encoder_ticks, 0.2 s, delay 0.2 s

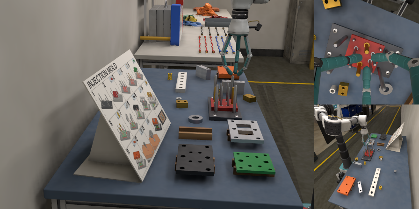R joints 85 45 -102 134 76 -81 14, 413 -104 158, 1 0 -100, 24 97 0, 19, tips 0 -16 199, 14 8 200, -13 8 199. Torso joints 474. Base. Camera 672 1365 532, 2 -94 -33, -100 -3 1
3014,2560,887,3573,2910,1122,2212,19,0,-16,199,14,8,200,-13,8,199,474,0,0,2048

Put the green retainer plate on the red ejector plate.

3020,2560,893,3574,2924,1116,2209,19,0,-16,199,14,8,199,-14,8,199,474,0,0,2048
